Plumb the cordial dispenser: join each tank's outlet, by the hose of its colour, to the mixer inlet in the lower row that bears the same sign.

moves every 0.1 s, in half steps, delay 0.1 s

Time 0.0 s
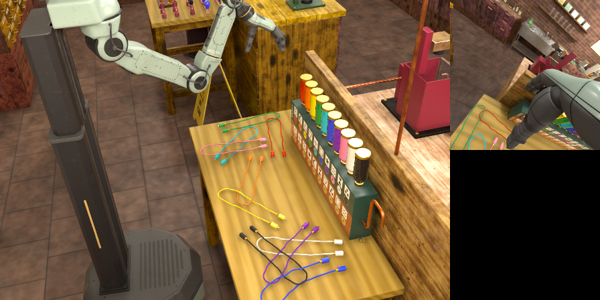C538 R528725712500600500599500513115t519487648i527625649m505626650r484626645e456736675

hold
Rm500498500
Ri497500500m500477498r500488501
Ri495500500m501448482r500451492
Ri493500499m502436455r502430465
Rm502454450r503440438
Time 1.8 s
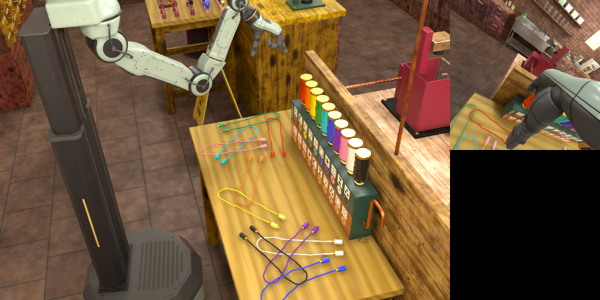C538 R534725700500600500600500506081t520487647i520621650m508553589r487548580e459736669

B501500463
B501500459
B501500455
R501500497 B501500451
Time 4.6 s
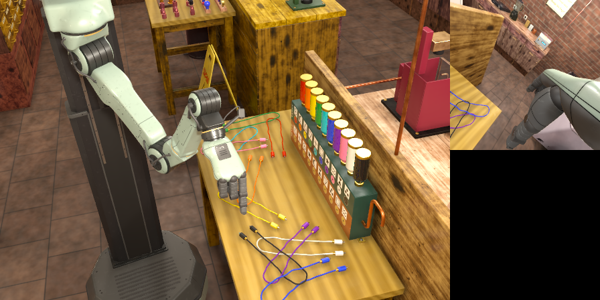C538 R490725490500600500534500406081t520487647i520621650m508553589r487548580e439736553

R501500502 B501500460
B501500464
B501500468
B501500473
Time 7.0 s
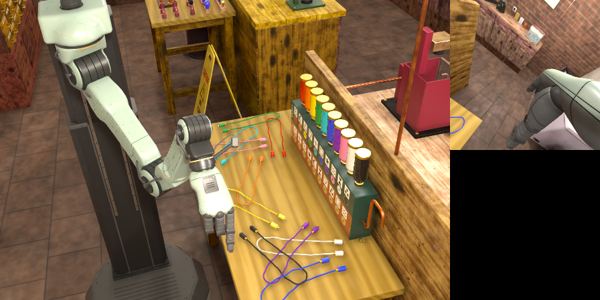C538 R487725463500600500530500404081t520487647i520621650m508553589r487548580e437736527

B503500559
R502500499 B504500562
B504500564
B504500565
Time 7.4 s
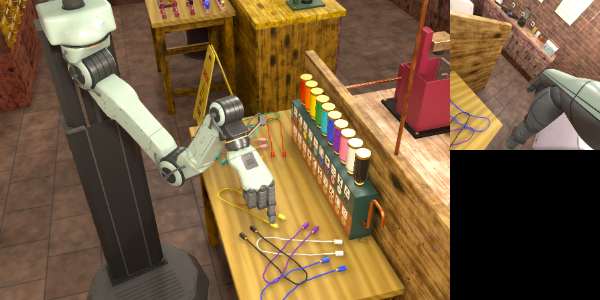C538 R512725484500600500547500412081t520487647i520621650m508553589r487548580e450736538

B504500564
B504500562
B503500560
B503500556
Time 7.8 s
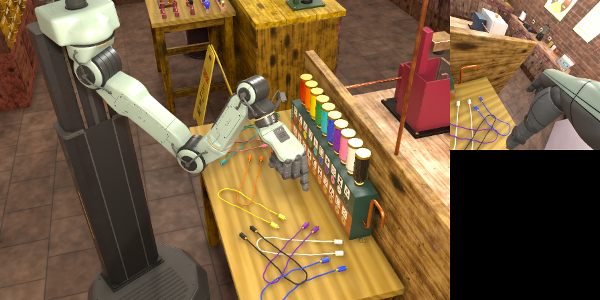C538 R534725512500600500563500422081t520487647i520621650m508553589r487548580e463736552

B503500551
B503500545
B502500539
B502500531
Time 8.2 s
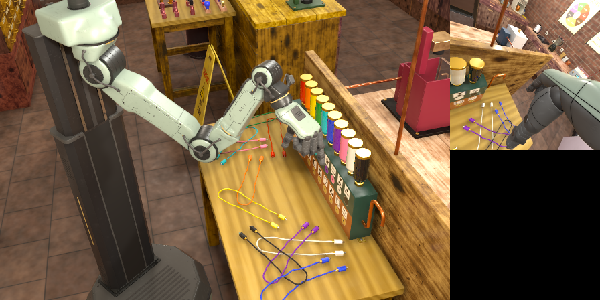C538 R546725535500600500574500433081t520487647i520621650m508553589r487548580e471736565

R496500497 B501500523
B501500514
R498500497 B500500506
hold
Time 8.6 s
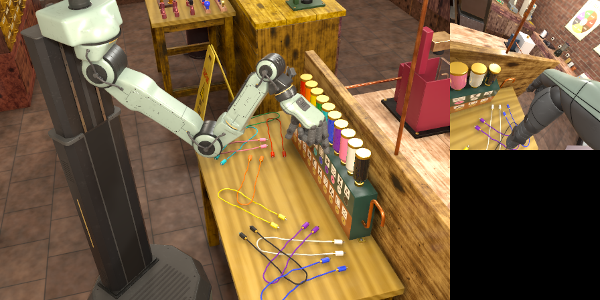C538 R550725545500600500578500438081t520487647i520621650m508553589r487548580e473737571

hold
hold
hold
R512510514t500503501i500498500
R521522529t500506501i500494500
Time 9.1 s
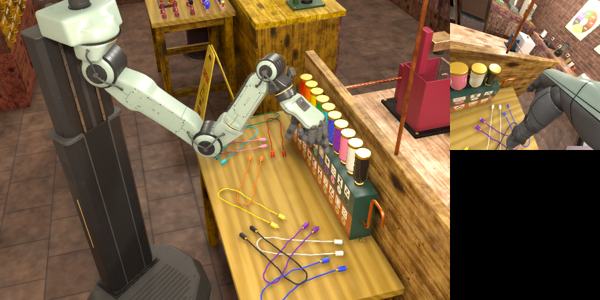C538 R550725545500600500578500438081t520487647i520621650m508553589r487548580e473737571

R503538546503494498500t500509501i500492500
R477552557508490493500t500510500i500493499
R453560559511484491500t500510500i500493499
R438562558515480489500t500511500i500492500
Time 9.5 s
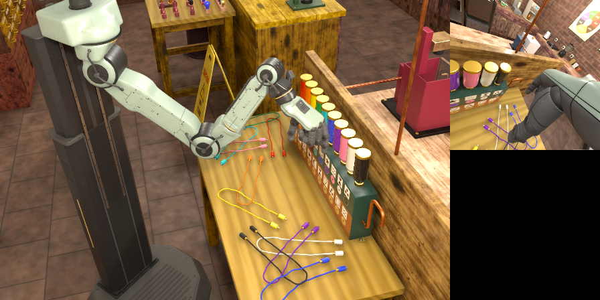C538 R550733554502600503581500441066t520497649i520611650m508553589r487548580e469743576

R432562554517480490500t500511500i500490496
R431564553518480492500t500510497i500489490
R428562552518478492500t500510490i501490485
R425560551518478492500t501511484i502491485
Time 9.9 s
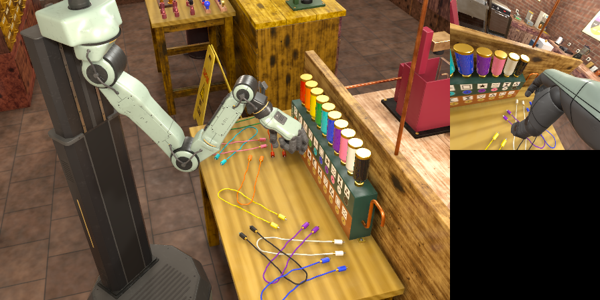C538 R536747567508599515589500454046t520510648i520598646m508553589r487548580e449758578

R421556547519478494500t502509483i502491490
R419554543519478494500t502508489i502491496
R417554540520478495500t501508495i501491499
R415552536519478496500t500509499i500495500
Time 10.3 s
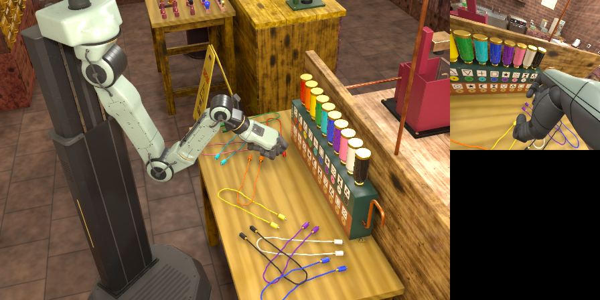C538 R519760579511595529595499469027t522523630i522585631m508553589r487548580e426769581

R419544527519478496500t500508500i500497500
R427534518520480498500t500502500i500498500
R445520508518482499500t500499499i501493498m500500499r500500498
R462510501513486499500t500497500i500499500m500499500r500500499
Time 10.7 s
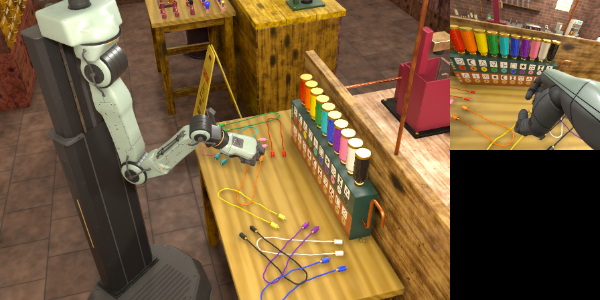C538 R501769586508590544599499484015t522532629i523580631m508553589r487548580e404774585

R478504498507492501500t500502500m500500501
R492502498t500503500i500499500m500500501
Rt501508497i501493497m500500497r500501497
R500500500t500501500i500501500m501500500r500500501
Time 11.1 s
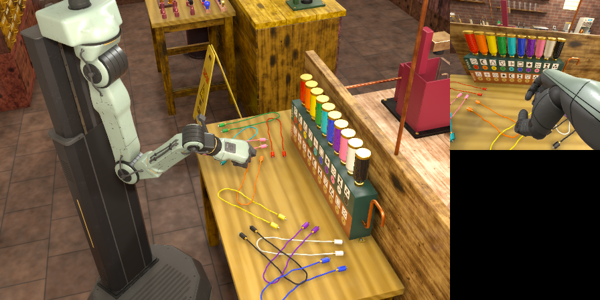C538 R495770586505587550600500491014t522532629i523578630m508553590r487548579e400774586

Rm500500501
hold
hold
R500508500e502508499
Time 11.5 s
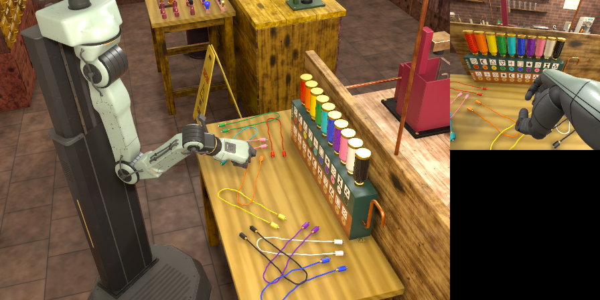C538 R495770586505587550600500491013t522534629i523578630m508552590r487548580e400774586

R500520500e500520500
R500534500e500532500
R500544500e498540501
R500554500e493542504
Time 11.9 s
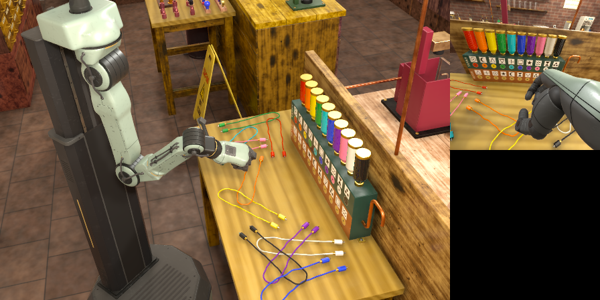C538 R495775586504587550600500491013t522533629i523579630m508552590r487548580e400778586

R500548500e497540502
R500540500e500540500
R500538500e502540499
R500538500e502540499
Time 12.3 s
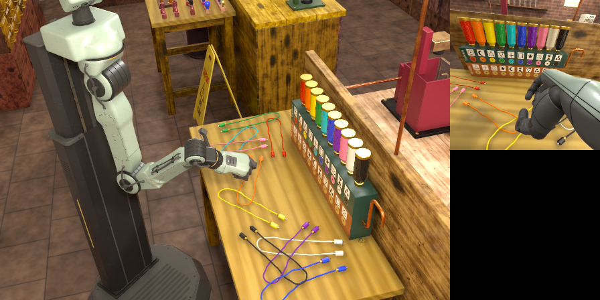C538 R496785586505587550600500491013t522533629i523579630m508552590r487548580e399787587

R500540500e500540500
R500538500e500540500
R500538500e502540499
R500538500e502540499
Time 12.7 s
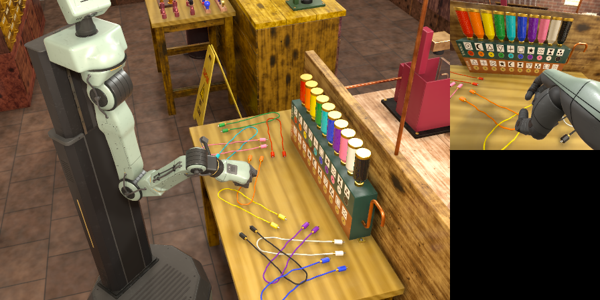C538 R496794586505587550600500491013t522533629i523579630m508552590r487548580e399796587

R500538500e502540499
R500530500e505540497
R500516500e507528496
hold
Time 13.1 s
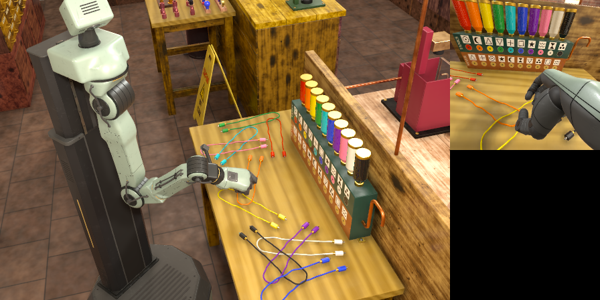C538 R496802586505587550600500491013t522533629i523579630m508552590r487548580e400805586

hold
hold
hold
hold
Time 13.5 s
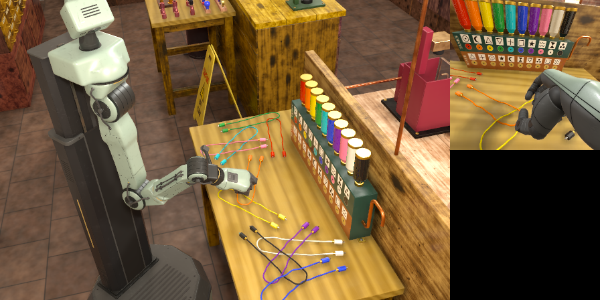C538 R496803586505587550600500491013t522533629i523579630m508552590r487548580e400806586

R506504522
R512506546
R517508566
R522512580500502500500
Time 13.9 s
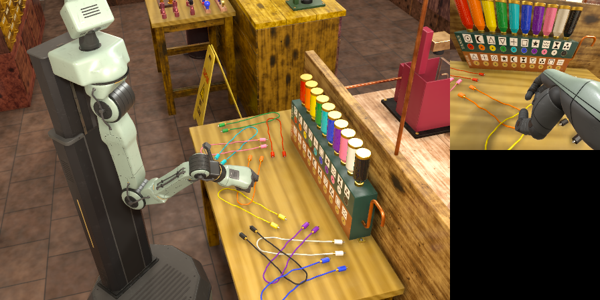C538 R497803593504587550600500491013t522533629i523579630m508552590r487548580e399806587

R524514588497504499500
R524514592497506499500
R525516594497506499500
R526518595
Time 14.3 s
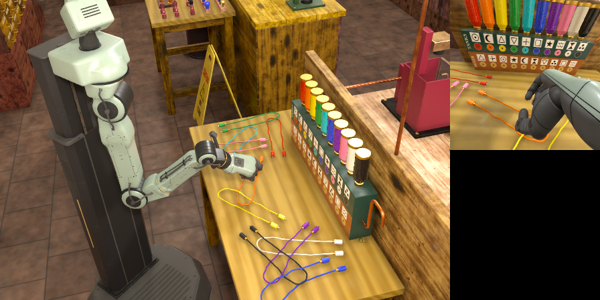C538 R503807612505588548599500488013t522533629i523579630m508552590r487548580e398806588

R527518597499504498500
R527522597499506498500
R527526597498506501500
R527530597498506501500
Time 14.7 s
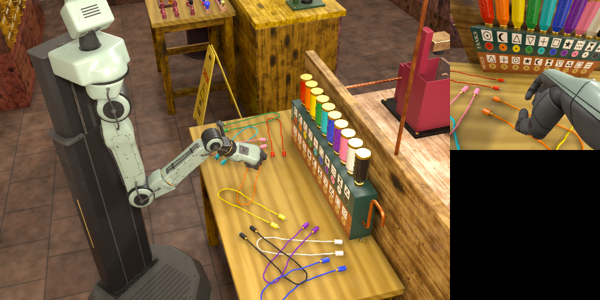C538 R508812634507589546599500485013t522533629i523579630m508552590r487548580e401806589

R525534589497506499500
R521536575497506499500
R516532553
R508530530500504500500
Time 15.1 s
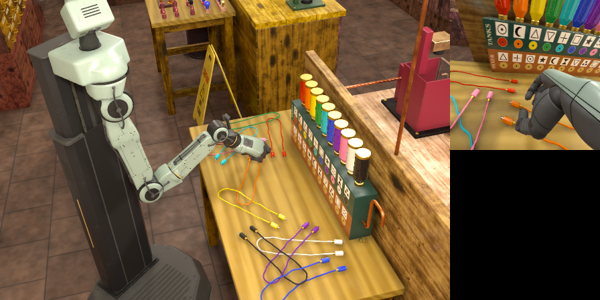C538 R514819652508590543598500481013t522533629i523579630m508552590r487548580e408806594

R505522513
R502512503
hold
hold
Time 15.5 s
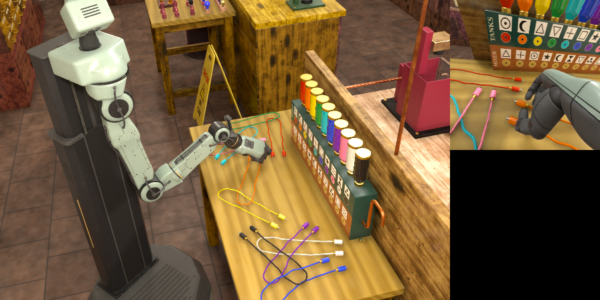C538 R514823655509590543598500479013t522533629i523579630m508552590r487548580e409805595

R515508503503500510500
R529518507504500519500
R526522506504502519500
R516524505502502512500
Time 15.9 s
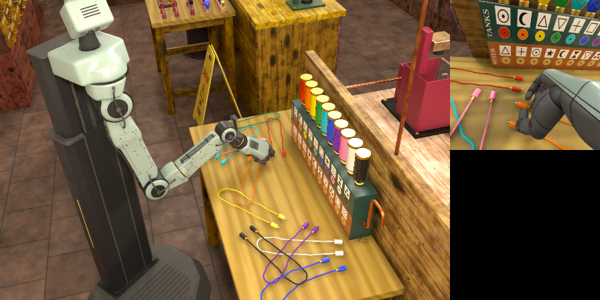C538 R518825656501589545597509479013t522533629i523579630m508552590r487548580e413805597

R507524501
R502522499t500502500i500499500
R500518500500500500500t500505500i500495500
R500514500
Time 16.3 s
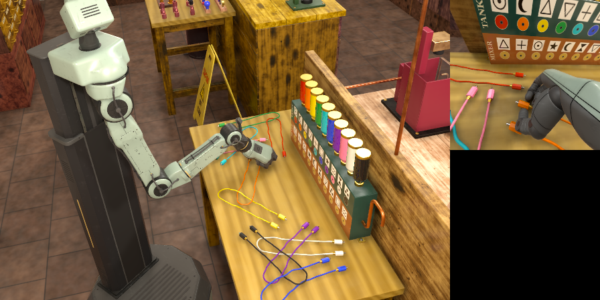C538 R519831656498589545597513479011t522535629i523578630m508552590r487548580e416804598

Ri501495500
Ri501495500
Rt499502500i500495500
Rt499502500i500495500
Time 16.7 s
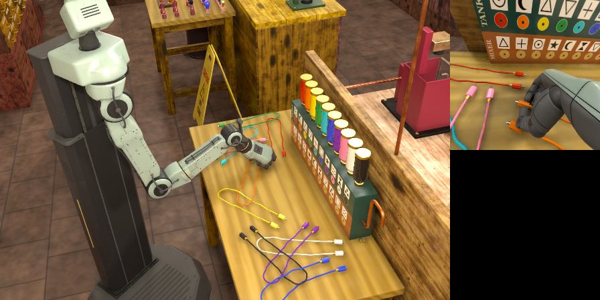C538 R519831656497589546597514479005t523538629i524572631m508552590r487548580e416804598

Rt499503500i500495500
Rt499499500i500499500
Rt500507496i501493496m500500498r500501498
Rt501515492i503486491m500499496r500500496
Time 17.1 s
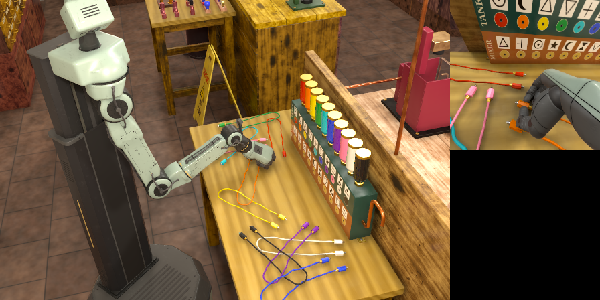C538 R520831656497589546597514479003t523539629i524569631m508552590r487548580e416804598

Rt502521489i504482488
Rm500500496r500500496
Rt502521490i504480488m500500496r500500497
Rm500500496r500500497
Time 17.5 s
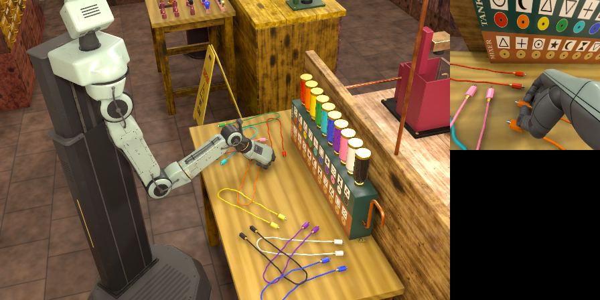C538 R519831656497589546597514479001t523540628i524568630m508552585r487548575e416804598

Ri504480487m500500496r500500497
R498498501
R500480500m500500496r500501497
R501456497500502500500r500501497
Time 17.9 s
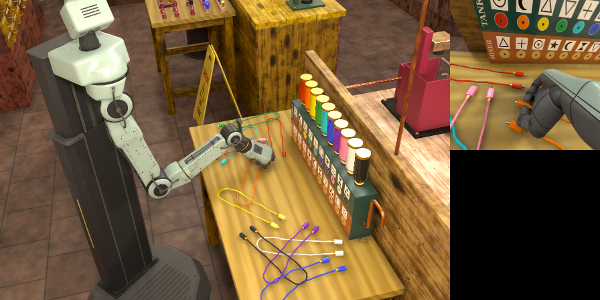C538 R519831656497589545597514479000t523541628i525569631m508552580r487549572e416804598

R502434492500510500500t501515492i503484489m500500497r500501497
R507422487499520498500t501511495i502487493m500501497r500501497
R512418477497530499500t501512494i502487492
R520420466498536501500t501514493i503485491m500502499r499502499
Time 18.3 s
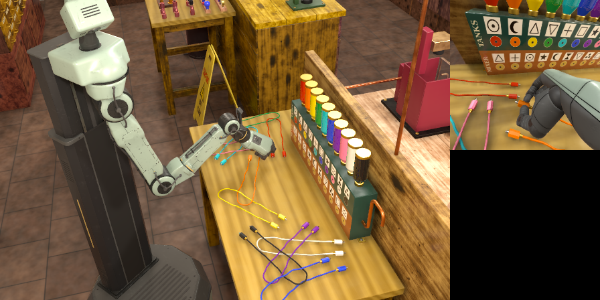C538 R521816654503589545594513468000t523541628i524568631m508553576r487550568e420803600

R529428454498536501500t502516492i504483489
R538444442497536502500t502518491i504481488
R546462435497538502500t502520489i503479486
R553482431497538502500
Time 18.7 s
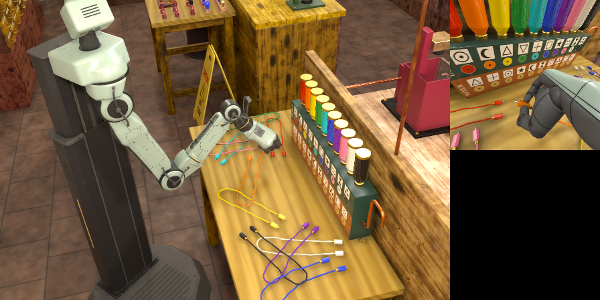C538 R528802643515590542581513443001t523541628i524568631m508554576r486552567e428800604

R558502431498536501500
R561520436497536499500
R562534442496538500500
R562544451497538502500
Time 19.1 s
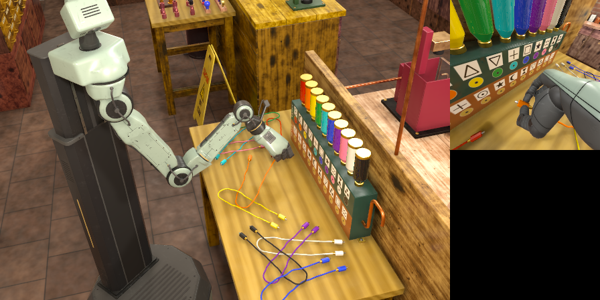C538 R543805626526591533559513420001t523541628i525568631m508554576r486552567e438796604

R562554463498538501500
R559560474497538499500
R552558487497538499500
R542548497497534499500
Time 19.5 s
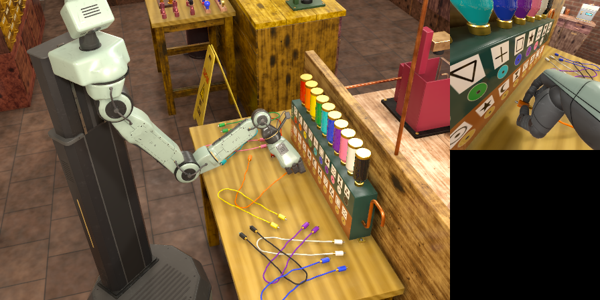C538 R555816620532591525537513408001t523541628i525568631m508554576r486552567e445793605

R529536502497528499500
R517524502498520501500
R508512502498510501500
Rt503519490i504480486
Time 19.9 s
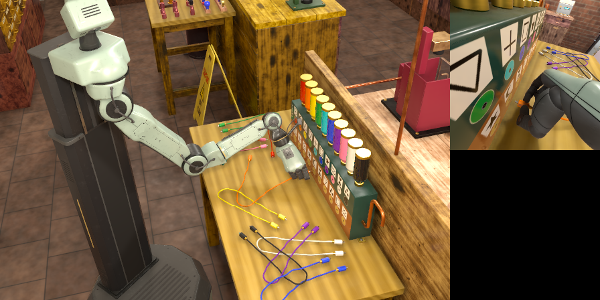C538 R561823620536592518519511403001t523541628i525568631m508554576r486552567e452787609

Rt502515493i503483489m500500499r500500499
R500500500t501511495i502487492m500501498r500501498
Rt501508497i502490494m500500499r500501499
hold
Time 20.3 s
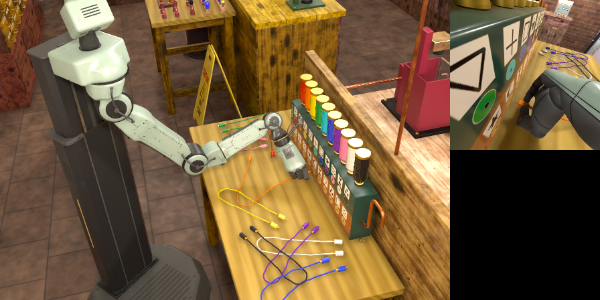C538 R561823620536592517519511402002t523541628i524568631m508555574r486552566e452787610

R503500501501500502500m500499501r500500501
R511498503500500504500
R516496505499498507500
R514496504
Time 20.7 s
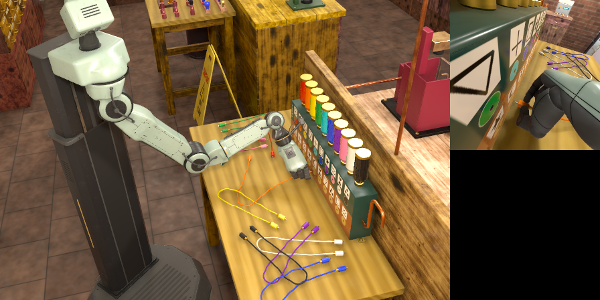C538 R563823620534593518519512403001t523541629i524568631m508554575r486552567e454786610

R508498502
R508498502
R507498501
R507500501501504497500t501510496i502489493r500499501
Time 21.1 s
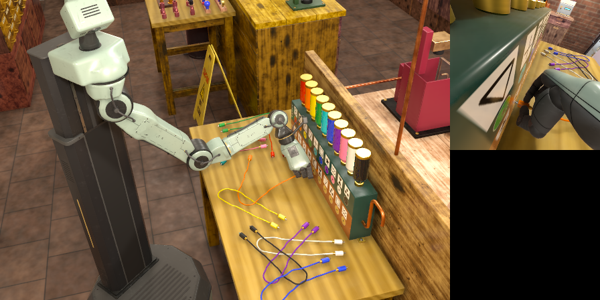C538 R565822621532593518519512403001t523541629i524568631m508554575r486552567e457783611

R506500503502506495500t502512495i503487492m500500501
R506500503502504495500t503514493i504485490
R508500502502504495500t503516492i504483488
R508500502502504495500t503518491i504481487
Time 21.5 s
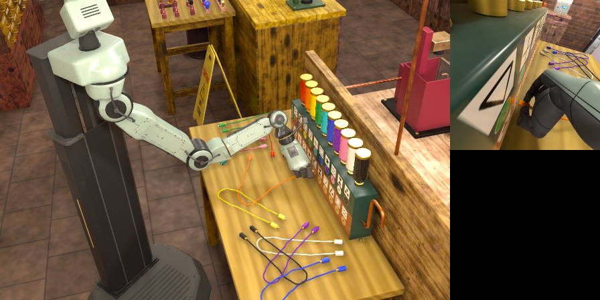C538 R565822621535592517517512402001t522541628i524568631m508554576r486552568e457783611

R509500504t504520490i505479486
hold
R508498502
hold
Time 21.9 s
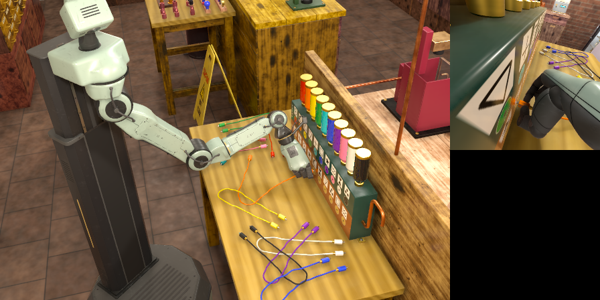C538 R566823621537591517515512402001t522541628i524568631m508554576r486552568e457783611

hold
R505500502
R503500501t503515493i503484490
Rt501505498i501494497
R503500501t500499500i499500500
R503498505i498501500
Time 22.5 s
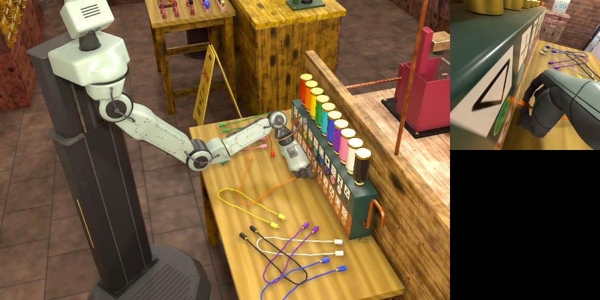C538 R566823621537591517515512402001t522541629i525568631m508554576r486552568e456784611

R502500503t500499500
Rt500499500i500501500
Rt500497500i500503500
Rt500495500i499507499m500499504r500499503
R500500500t500497500i499507499m500500507r500499506
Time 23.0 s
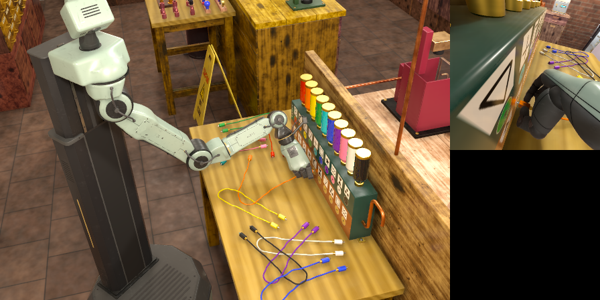C538 R566823621538591517515512402005t522539629i524571632m508554576r486552568e456783611

Rt500499500i499503499m500500507r500499506
R497500499t500501500m500500507r500499507
R490506499i500499500m500499506r501499506
R481510499m500499505r501498505
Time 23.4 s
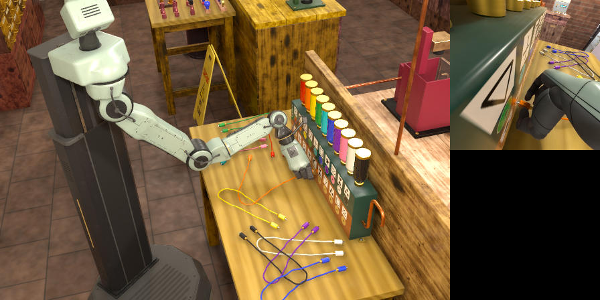C538 R566823621538591517515512402010t522536629i523577630m508553584r486550575e456783611

R478510498m500500503
R480506497
Rm500500501
R497500499
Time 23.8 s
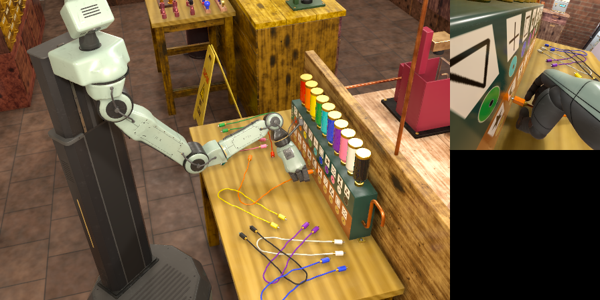C538 R561825621538591517516512402009t522537629i523576631m508553589r487548580e452787610

hold
Rt500502500i500497500
Rt501501499i501498499
Rt501506497i501494497m500500497r500501497
R499500498t500501500i500499500m500501500r500501500
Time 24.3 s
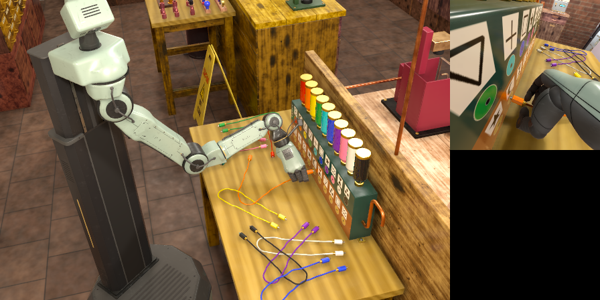C538 R561825621538591517516512402006t522538628i524574630m508552589r487548580e452787610

Rt500501500i500498500m499500500
Rt501505498i501494498m500500498r500500498
Rt500500501i500501501m500500501r500499501
hold
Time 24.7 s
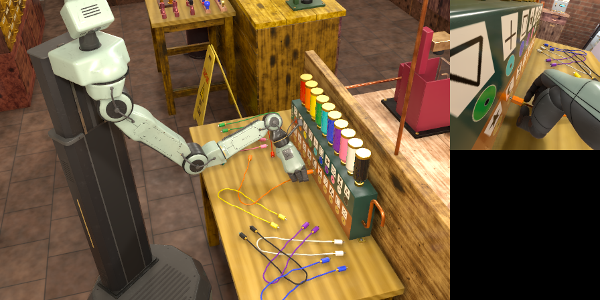C538 R561825621538591517515512402002t523541627i524571629m508552588r487549579e452787610

Rr500500502
hold
hold
R499498498t500504500i500496500
Rt500506500i501495500
